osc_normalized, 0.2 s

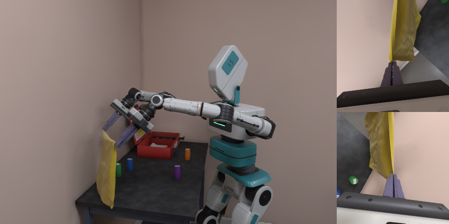R 756 -240 320, 71 4 -71, 69 -24 68, 2. L 767 65 320, 70 -10 -71, -71 -18 -68, 3. Base. Camera 1053 1092 669, -45 -87 -19, -89 46 0

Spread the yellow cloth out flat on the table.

[-0.239, 0.006, -0.152, 0.010, 0.280, 0.001, 0.92, -0.236, 0.009, -0.153, 0.010, 0.280, -0.001, 0.91, 0.000, 0.000, 0.000]
